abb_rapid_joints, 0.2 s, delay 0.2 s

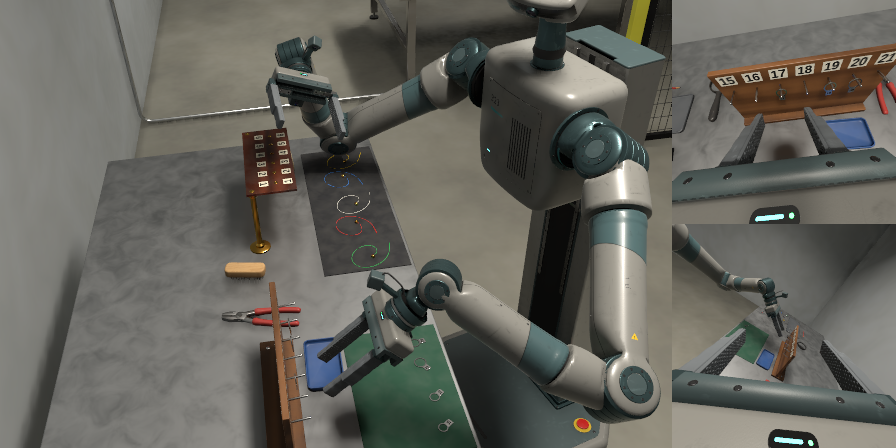R joints 43 35 -1 122 -76 80 -38, 530 -145 362, 21 95 -21, 92 -12 38, 128. L joints 40 50 -30 120 -135 77 31, 688 300 133, 72 -19 -67, -25 -97 0, 68. Torso joints 695. Camera 944 1062 1067, -28 -75 -60, -92 39 -5
T_ROB_R: MoveAbsJ [43.0,34.8,-1.0,122.3,-76.1,79.5,-38.0], vmax, fine, tool0;
T_ROB_R: g_MoveTo 128.0;
T_ROB_L: MoveAbsJ [40.2,49.8,-30.3,120.3,-135.3,77.1,31.2], vmax, fine, tool0;
T_ROB_L: g_MoveTo 68.1;
Set_torso [695.1];

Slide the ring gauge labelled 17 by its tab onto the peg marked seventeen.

T_ROB_R: MoveAbsJ [43.0,34.7,-1.1,122.3,-76.1,79.5,-38.0], vmax, fine, tool0;
T_ROB_L: MoveAbsJ [43.1,54.5,-26.4,127.4,-128.0,83.0,34.1], vmax, fine, tool0;
T_ROB_L: g_MoveTo 90.1;
